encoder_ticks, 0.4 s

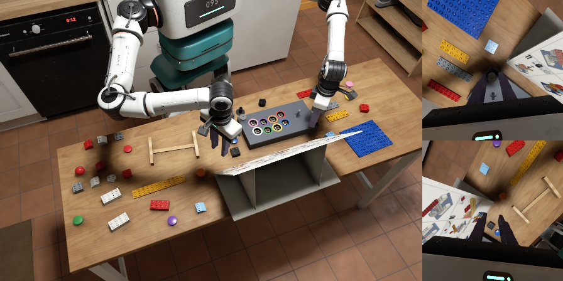R joints 75 41 -70 98 -100 101 133, 479 -202 154, 0 0 -100, -98 -19 0, 34. L joints 86 34 -102 79 -90 75 -106, 536 208 61, 0 0 -100, 49 -87 0, 34. Torso joints 394. Base. Camera 928 -543 1046, -46 31 -83, 57 82 -1
2897,2512,1248,3162,905,3195,3563,34,3030,2436,882,2942,1022,2903,846,34,394,0,0,2048

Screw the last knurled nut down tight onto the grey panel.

2897,2512,1248,3162,905,3195,3563,34,3035,2435,874,2942,1028,2900,1386,34,394,0,0,2048
